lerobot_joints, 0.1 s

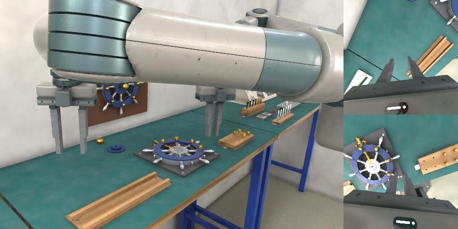R joints 105 6 -109 113 -83 69 -50, 453 60 860, 1 0 -100, -46 -89 0, 20. L joints 107 68 -110 95 96 -85 -17, 575 514 893, 0 0 -100, -67 -74 0, 48. Torso joints 619. Base. Camera -37 809 1186, 65 -71 -29, -73 -68 4
{"right_j1.pos": 105.4, "right_j2.pos": 6.5, "right_j3.pos": -108.7, "right_j4.pos": 113.5, "right_j5.pos": -82.7, "right_j6.pos": 68.8, "right_j7.pos": -49.5, "right_grip.pos": 15, "left_j1.pos": 107.2, "left_j2.pos": 68.2, "left_j3.pos": -110.1, "left_j4.pos": 95.0, "left_j5.pos": 95.6, "left_j6.pos": -85.0, "left_j7.pos": -16.8, "left_grip.pos": 38, "t1.pos": 618.8, "forward.pos": 0.0, "left.pos": 0.0, "turn_left.pos": 0.0}

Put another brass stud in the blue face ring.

{"right_j1.pos": 107.0, "right_j2.pos": 15.1, "right_j3.pos": -110.5, "right_j4.pos": 122.0, "right_j5.pos": -84.3, "right_j6.pos": 68.3, "right_j7.pos": -49.8, "right_grip.pos": 15, "left_j1.pos": 107.2, "left_j2.pos": 68.3, "left_j3.pos": -110.1, "left_j4.pos": 95.0, "left_j5.pos": 95.6, "left_j6.pos": -85.1, "left_j7.pos": -16.8, "left_grip.pos": 38, "t1.pos": 618.2, "forward.pos": -0.1, "left.pos": -0.1, "turn_left.pos": 0.0}
